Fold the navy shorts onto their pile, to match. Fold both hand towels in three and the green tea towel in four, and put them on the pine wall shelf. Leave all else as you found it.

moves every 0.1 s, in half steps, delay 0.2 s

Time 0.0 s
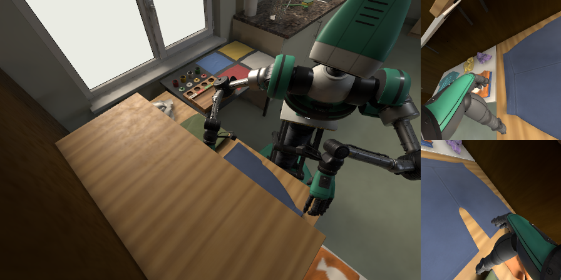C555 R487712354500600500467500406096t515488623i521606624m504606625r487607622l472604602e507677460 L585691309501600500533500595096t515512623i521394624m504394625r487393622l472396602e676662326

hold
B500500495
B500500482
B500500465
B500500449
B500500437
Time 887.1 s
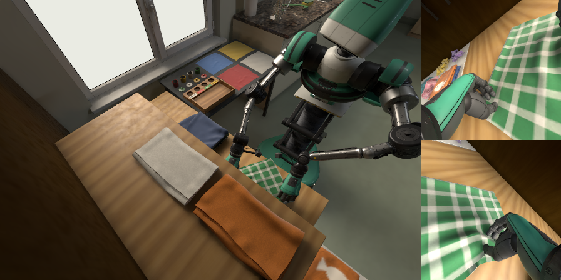C555 R514736351498600497451497413021t515528624i521564625m504565625r487560622l472561609e553686455 L576737329498600497547504588012t515465623i521439626m504439625r488444622l473442610e663649343

R499500497497496501500 L501504509500496500500
hold
hold
L499504502503500499500
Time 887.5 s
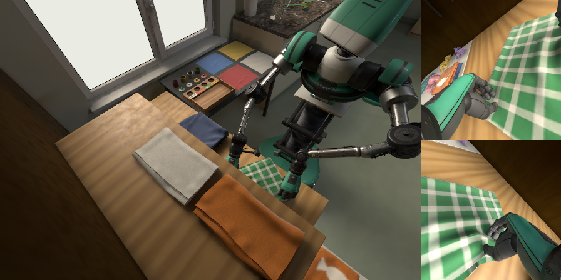C555 R514736351498600496455496411021t515528624i521564625m504565625r487560622l472561609e552686455 L576737332498600496543504590012t515465623i521439626m504439625r488444622l473442610e663650343

hold
hold
hold
L500504504
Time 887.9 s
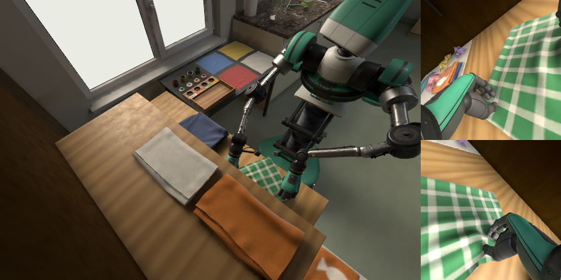C555 R514736351498600496455496411021t515528624i521564625m504565625r487560622l472561609e552686455 L576737332498600497543503590012t515465624i521439626m504439625r488444622l473442610e662650343

R499502497500498500500 L502504507500498500500
R499502497501496498500 L502502511500496500500
R498502495501492498500 L501502513500494500500
R498502495500492500500 L502504518501492498500
R498502493500490500500 L503504520501490498500
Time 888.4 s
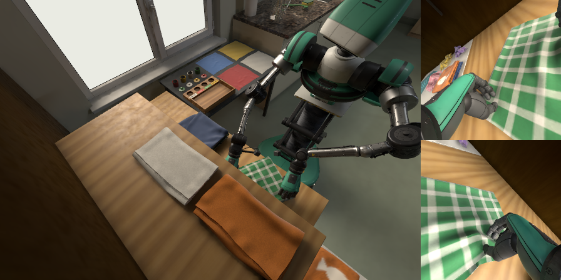C555 R514736351499600497457496410021t515528624i521564625m504565625r487560622l472561609e552685454 L577737333498600497542504591012t515466624i521439626m504439625r488444622l473442610e662650343

R498502493500490500500 L505504521501488498500
R498502493500488500500 L505504521500488500500
R498502493500488500500 L504504523500488500500
R500502496500488500500 L502504522500490500500
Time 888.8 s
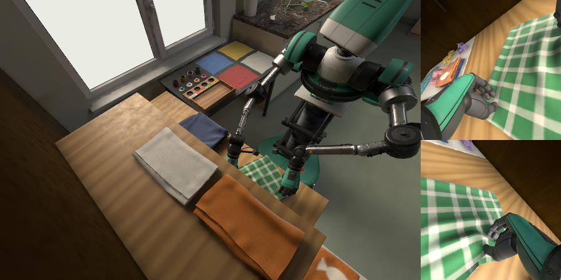C555 R514736349499600497463497407021t515528624i521564625m504565625r487560622l472561609e553684452 L577737336499600497535504594012t515466624i521439626m504439625r488444622l473442610e660651344

R500502496500490500500 L502504522501490498500
R500500496500490500500 L505504521501488498500
R500502494500490500500 L504504523501488498500
R502502494500488500500 L504504523500490500500
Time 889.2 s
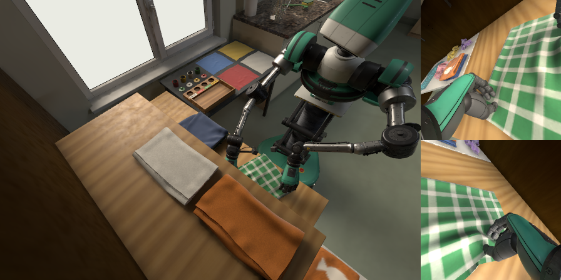C555 R513736348500600497471497404021t515528624i521564625m504565625r487560622l472561609e553682450 L578737340499600496528504596012t515465623i521439626m504439625r488444622l473442610e658652345

R502500494500488500500 L504504523500490500500
R502502494499490502500 L505504521501490498500
R502502494498490499500 L505504521503490499500
R504502495498490499500 L504504523503490499500
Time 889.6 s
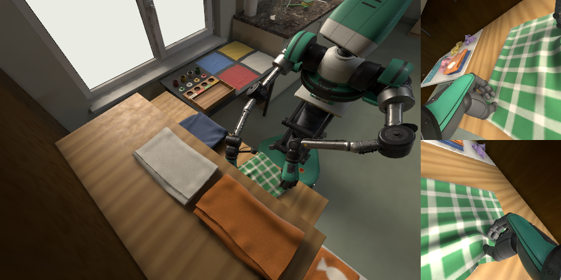C555 R514736347500600498478498402021t515528624i521564625m504565625r487560622l472561609e554680448 L579737344499600496520504598012t515465623i521439626m504439625r488444622l473442610e656653346

R504502495500488500500 L502504522500488500500
R504502495500488500500 L502504522500488500500
R504502495500490500500 L502504522501490498500
R504500495500490500500 L504504523501490498500
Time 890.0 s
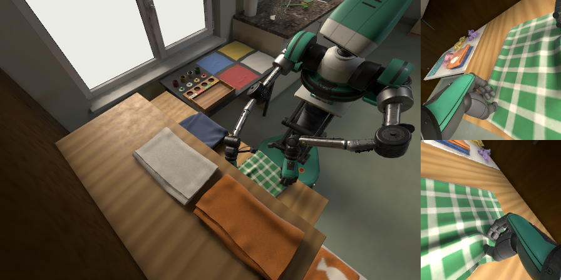C555 R515736346500600497487497401021t515528624i521564625m504565625r487560622l472561609e554679446 L580737349499600496511504599012t515465623i521439626m504439625r488444622l473442610e654654347

R507502494500490500500 L502504522501490498500
R504502495498490499500 L502504522501488498500
R504502495498490499500 L502504522500490500500
R503502497500490500500 L503504520500490500500
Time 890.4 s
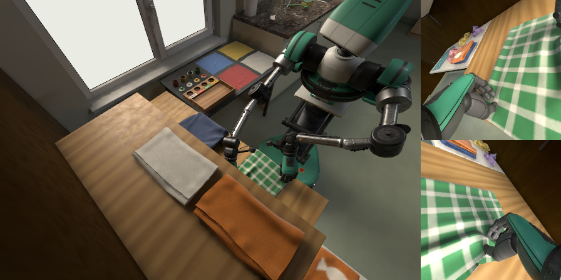C555 R516736345500600497493497400021t515528624i521564625m504565625r487560622l472561609e555677443 L580737352500600496505504600012t515465623i521439626m504439625r488444622l473442610e652655348

R506502496500492500500 L503502516
L502504511503494499500
R503502499500498500500
R500502500500498500500 L500504504
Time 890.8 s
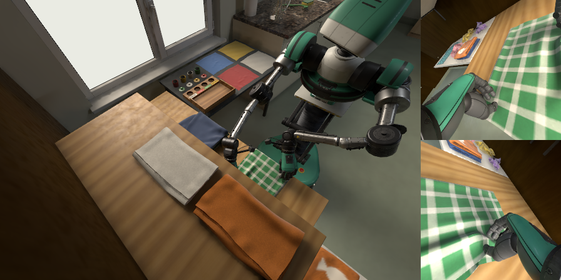C555 R516736345500600497499497400021t515529624i521564625m504565625r487560622l472561609e556675441 L581737356500600496499504600012t515465624i521439626m504439625r488444622l473442610e650656349

hold
hold
hold
hold
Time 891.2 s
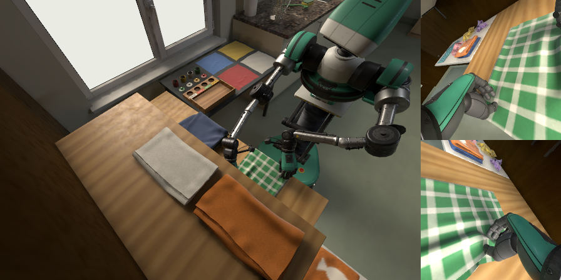C555 R516736345500600497500497400021t515529624i521564625m504565625r487560622l472561609e556675441 L581737356500600496498504600012t515465624i521439626m504439625r488444622l473442610e650657349

hold
R499502504 L500502504
R500502506 L502502505
R499502508r500499500 L502502505
R498502510m500499500 L504502506
R496502509
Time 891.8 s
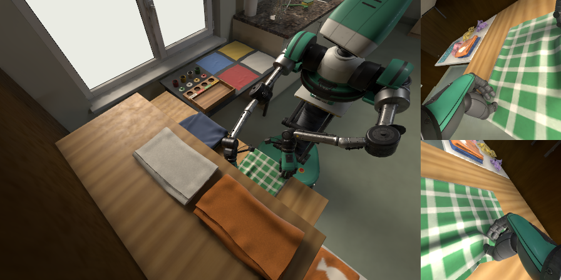C555 R516736346500600497500497400019t515530624i521564625m504565625r487559622l472561609e556676442 L581737357500600496498504600012t516466624i521439626m504439625r488444622l473442610e650657349

R499502508 L504502506
R499502508i500499500l500499500
R499502508 L502502505
R497502507 L503502503
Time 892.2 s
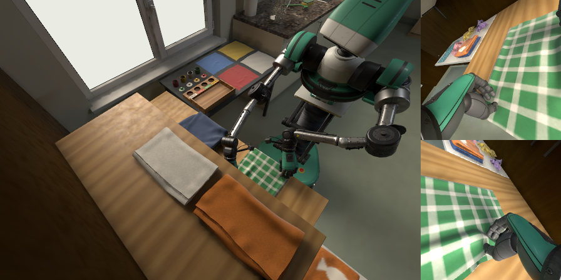C555 R516736347500600497500497400018t515531624i521564625m504564625r487559622l472561609e555678445 L582737357500600497498503600012t516466624i521439626m504439625r488444622l473442610e651657349

R498502506t500499500 L503502503
hold
hold
hold
